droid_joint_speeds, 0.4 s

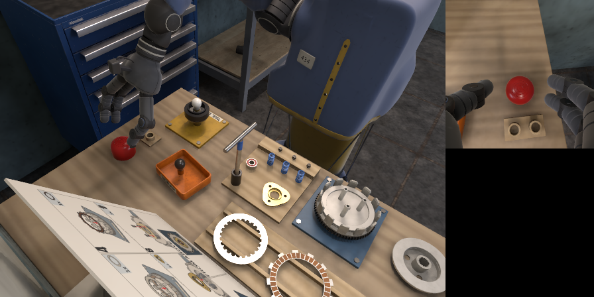R joints 143 33 -126 119 -65 3 -93, 778 -181 84, 54 -6 -84, -11 -99 0, 77, tips 0 -50 177, 15 49 178, -15 49 178. Torso joints 380. Base. Camera 1027 331 598, -52 -43 -74, -67 74 4

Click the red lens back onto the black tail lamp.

[-0.03, 0.00, -0.01, 0.00, 0.01, -0.04, 0.00, 0.54, 0.000, 0.011, 0.000, 0.000, -0.007, 0.001, 0.000, -0.009, -0.001, 0.000, 0.000, 0.000, 0.000]
